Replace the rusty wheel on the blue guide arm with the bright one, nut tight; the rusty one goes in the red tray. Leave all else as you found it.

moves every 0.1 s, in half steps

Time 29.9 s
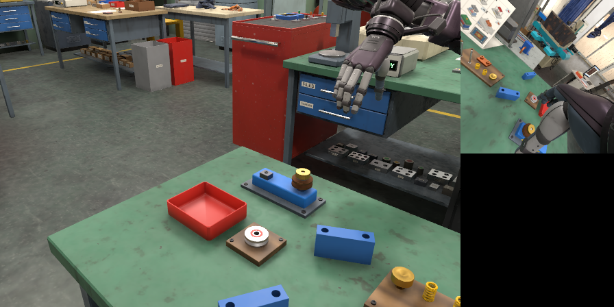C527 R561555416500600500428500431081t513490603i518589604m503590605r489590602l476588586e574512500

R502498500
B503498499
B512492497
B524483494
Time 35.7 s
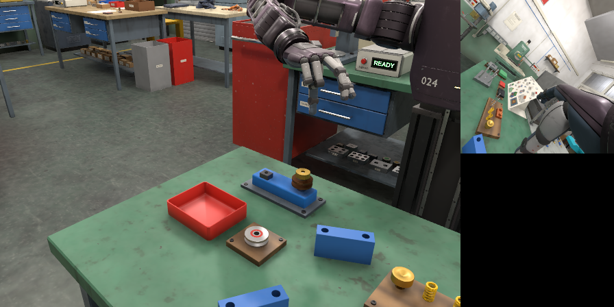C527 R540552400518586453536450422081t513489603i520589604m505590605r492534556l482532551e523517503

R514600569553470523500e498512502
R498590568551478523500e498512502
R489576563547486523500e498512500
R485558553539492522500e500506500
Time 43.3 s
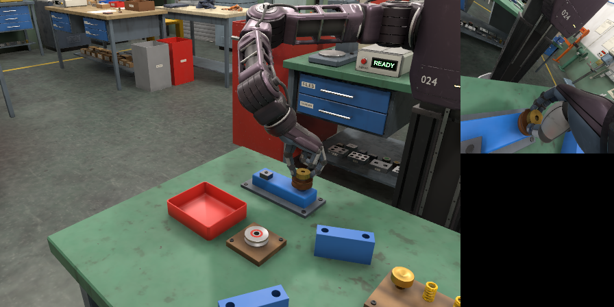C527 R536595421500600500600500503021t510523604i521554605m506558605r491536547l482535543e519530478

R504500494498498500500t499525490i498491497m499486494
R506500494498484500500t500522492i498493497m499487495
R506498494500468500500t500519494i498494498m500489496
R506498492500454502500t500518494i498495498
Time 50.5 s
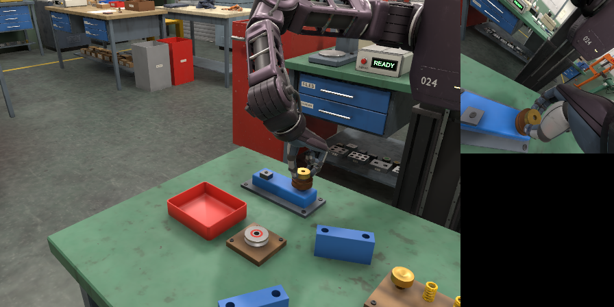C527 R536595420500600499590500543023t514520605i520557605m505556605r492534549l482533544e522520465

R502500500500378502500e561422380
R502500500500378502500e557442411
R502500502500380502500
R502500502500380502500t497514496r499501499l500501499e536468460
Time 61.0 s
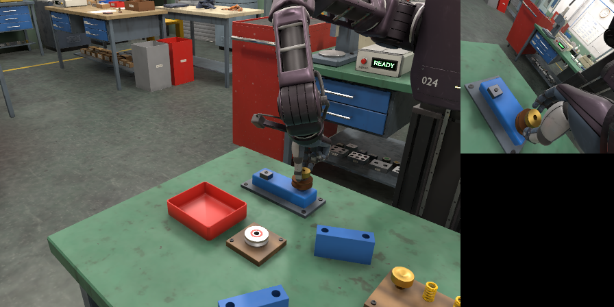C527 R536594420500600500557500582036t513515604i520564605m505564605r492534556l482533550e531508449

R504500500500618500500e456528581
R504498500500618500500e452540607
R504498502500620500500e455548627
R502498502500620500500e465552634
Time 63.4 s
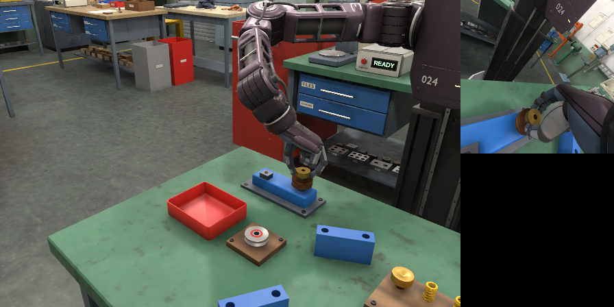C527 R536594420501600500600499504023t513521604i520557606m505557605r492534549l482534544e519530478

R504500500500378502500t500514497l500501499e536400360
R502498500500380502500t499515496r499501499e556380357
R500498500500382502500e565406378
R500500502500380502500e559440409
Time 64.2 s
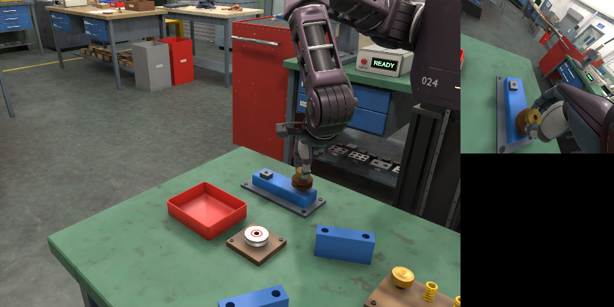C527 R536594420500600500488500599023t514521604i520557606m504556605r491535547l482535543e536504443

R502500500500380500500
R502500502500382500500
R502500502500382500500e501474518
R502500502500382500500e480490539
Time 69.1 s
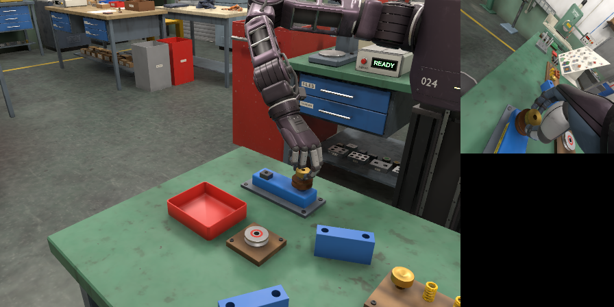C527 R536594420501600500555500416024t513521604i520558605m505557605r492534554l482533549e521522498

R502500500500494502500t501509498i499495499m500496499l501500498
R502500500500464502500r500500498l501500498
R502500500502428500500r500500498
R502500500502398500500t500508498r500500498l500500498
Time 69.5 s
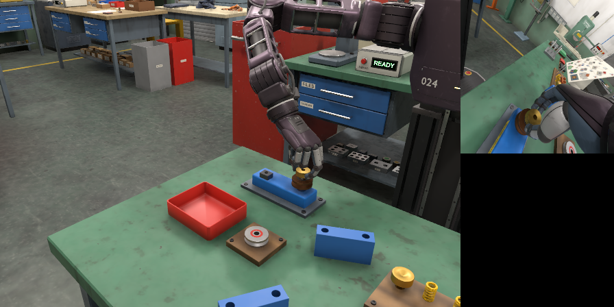C527 R536594420500600500572500431024t513521604i520558605m505557605r492534552l483533547e520525495

R502500500500384500500
R502500500500380500500t500510498i499493499m500494498r500500498l500500498e497508404
R504500500500380500500t500512497i499493498r500500498e506478388
R504500500500378500500t500510497r500500498l500501498e519444377
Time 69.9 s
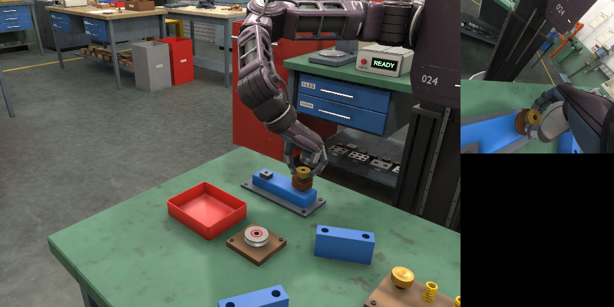C527 R536594420500600500600500505023t513521604i520557605m505557605r492533550l482533544e520526476

R502500500500380500500t500509498i500495499m500496499r500501498e537422372
R502500500500378502500t500511497e555410371
R502500500500378502500t500513497i499494499m500496499l500501499e562424386
R500500502500376502500t499513497m500495498r500501499e557444413
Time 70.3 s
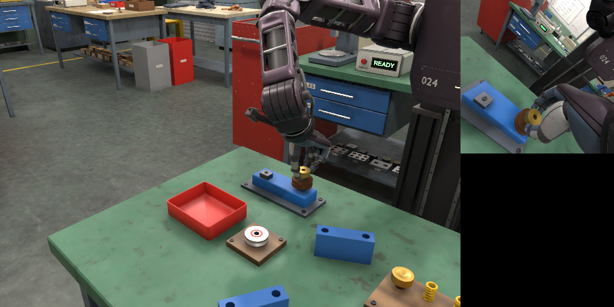C527 R536594420500600500572500570023t514521604i520557605m505557605r492534548l482534543e529511452

R500500502500378500500i499493498
R502500502500378500500r499501500e536466462
R502500500500380500500t500511497i499494498r499501500
R502500500500378502500t500510498i499496499m500496499
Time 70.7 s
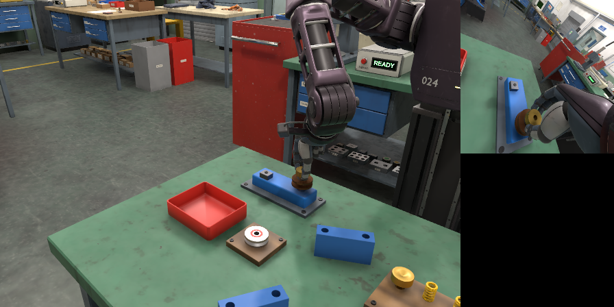C527 R536594420500600500485500599023t513521604i520557605m505556605r491535547l482535542e536504443

R502500500500380502500t500512497i499495499
R502500502500380500500t500513497i499494499m500495499
R502500502500380500500e493480526
R500500500500382500500e478492541
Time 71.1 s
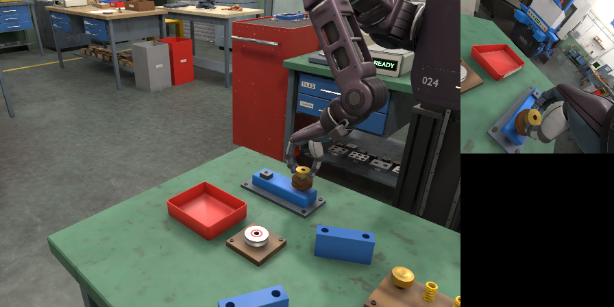C527 R536594420500600500416500555023t513521604i520557605m505556605r491536547l482535542e538498444

R500500500500382500500
R500500500500380500500e462500572
R502500500500380498500e444520605
R502502500498382498500e434542638
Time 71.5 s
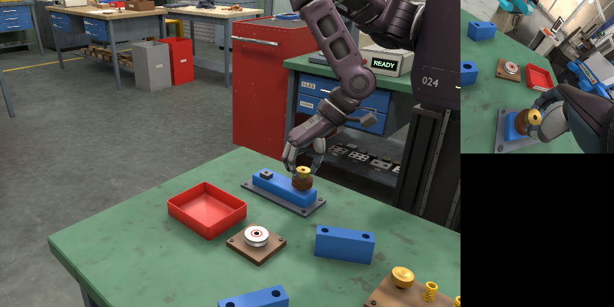C527 R536594420500600501403500476023t513521604i520557605m505557605r491536547l482535542e531498458

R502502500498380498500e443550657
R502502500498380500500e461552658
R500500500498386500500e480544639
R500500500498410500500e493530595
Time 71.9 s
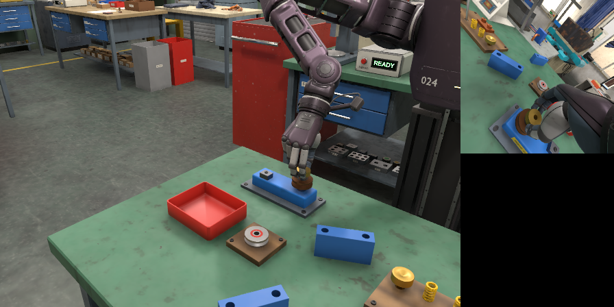C527 R536594420500600501451501413023t512521604i520557605m505557605r491536547l482535542e523507486

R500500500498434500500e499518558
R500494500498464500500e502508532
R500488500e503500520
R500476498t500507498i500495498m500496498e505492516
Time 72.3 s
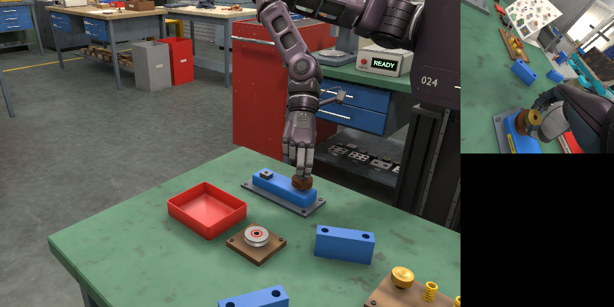C527 R536593420500600500480500402023t512521604i520557605m505557605r491536547l482535542e523509494

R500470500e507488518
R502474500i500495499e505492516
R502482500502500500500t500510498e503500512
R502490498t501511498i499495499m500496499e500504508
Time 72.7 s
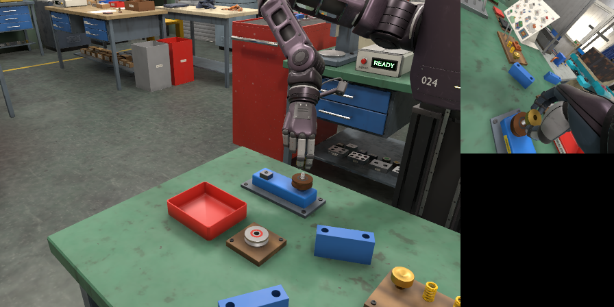C527 R536588420500600500480500402023t512521604i521557605m505557605r491536547l482535542e524507497

R502494498t501513497m500495498e499506510
R502496498i499494498m500494498e499508510
R502496500e499510510
Rt502512497e499510510
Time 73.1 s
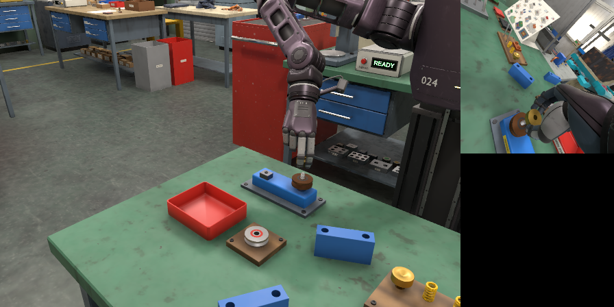C527 R536587420500600500480500402023t512521604i520557605m505557605r491536547l482535542e524509498

hold
hold
hold
R513500489500504500500e494518498
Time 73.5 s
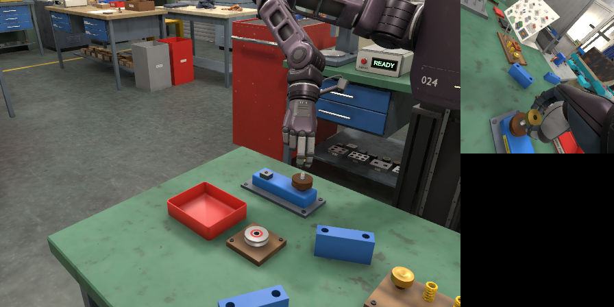C527 R536587420500600500480500402023t512521604i521557605m505557605r491536547l482535542e524510499

R529500478500508500500e487534489
R554502463500514500500e482550459
R573506448500518500500e481540419
R583514441498522500500e488534389
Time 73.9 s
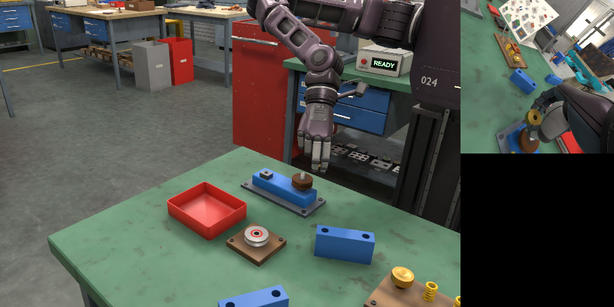C527 R545588414500600501472501404023t512521604i521557605m505557605r491536547l482535542e521517490

R583524441498520500500
R568546454500514500500
R552566465500508500500
R535578476
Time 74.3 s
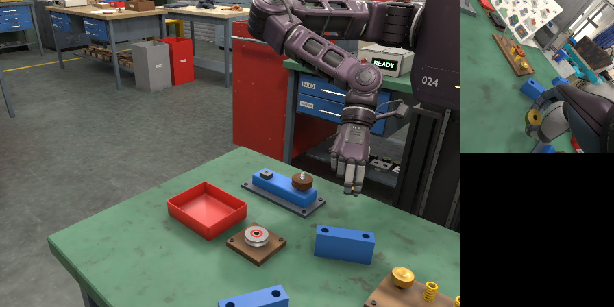C527 R558596404500600500462500408023t512521604i521557605m505557605r491536547l482535542e521526469

R525578485
R516562491
R510544495
R506526498
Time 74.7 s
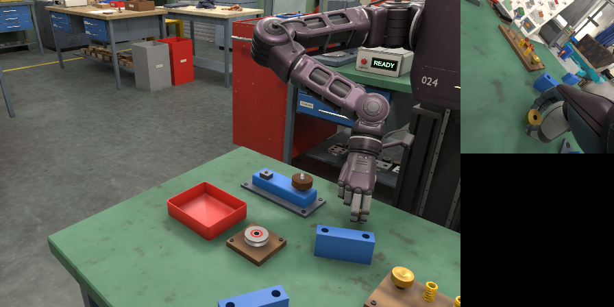C527 R562609402500600500461500408023t513521604i521557605m505557605r491536547l482535542e522538463

R504514500t502508498i498496499m500497499
R502504500
Ri499495499
R500500500500502500500
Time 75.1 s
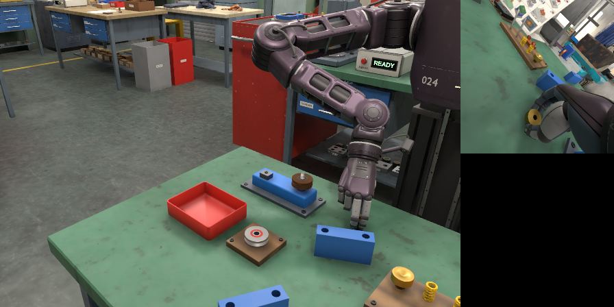C527 R562611402500600500461500408024t514521604i519557605m505557605r491536547l482535542e522539463

hold
hold
Rt500504500i499498500m500498500
Rt500501500i499500500m500500501
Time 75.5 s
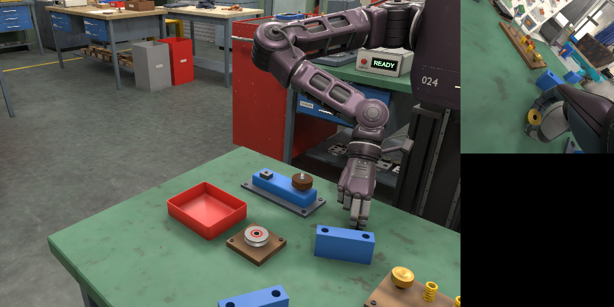C527 R562611402500600500460500408024t514520604i520557605m505557605r491536547l482535542e522539463

Rt500498500i500502500m500502500
Rt500496500i500504500m500505500
Rt500494500i500507500m500508500r500500501l500500501
Ri500506500r500498503l500498504
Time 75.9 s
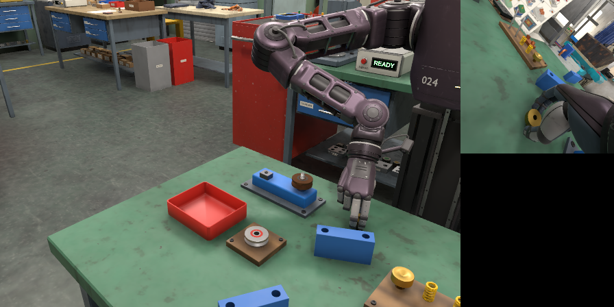C527 R562611402500600500460500408033t514516604i520562605m505562605r491536547l482535543e522539463

Rt499497500r500499505l500499503
Rr500499503l501498503
Rl501499504
Rr500500502
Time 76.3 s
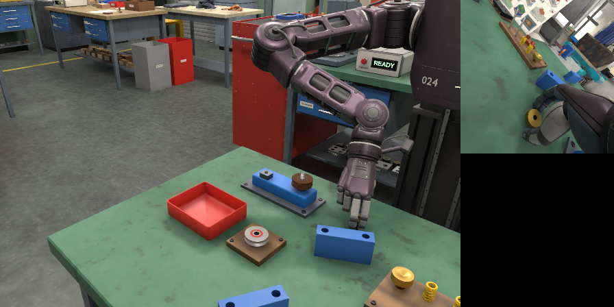C527 R562611402500600500460500408039t513513604i520565605m505566605r491534552l482533547e522539463

R504490498t500493500i500507500m500507500
R504474498r500500502
R502448500r500500502l500500501e496452500
R498420502
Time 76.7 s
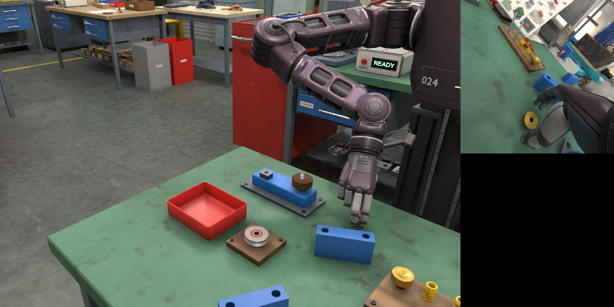C527 R562606402500600500460500408052t513507604i520572605m505572605r491534554l482532549e522535463

R489408511500502500500
R473418522500506500500r500500501
R450442537500510500500
R431466550500514500500
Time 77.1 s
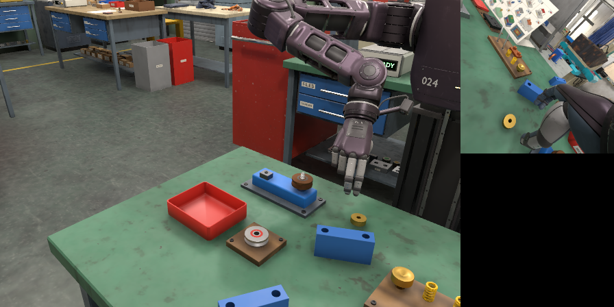C527 R556590406500600499457500410053t513506604i520572605m505572605r491534555l482532550e520522472

R417484559502518500500
R417492561502518500500
R429504552500516500500e507502588
R448520539500512502500e505510560
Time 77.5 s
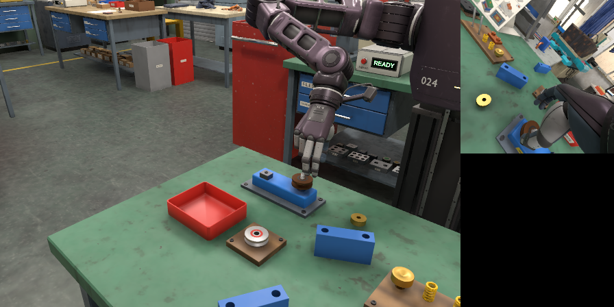C527 R540588417501600500447500415053t513506604i520572605m505572605r491534555l482532550e520521493

R469538522
R488548507
R498544500t500505500i500494500m500495500
R502530500e498526500
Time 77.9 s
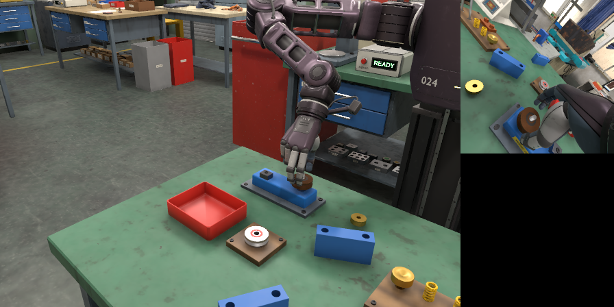C527 R536597420500600500445500417051t513507604i520571605m505571606r491534555l482532550e520526495

R502514500t500505500i500495500m500495500e500518502
Rt500504500i500495500m500495500
Rt500504500i500495500m500495500
R502500500t500504500i500501500m500495500
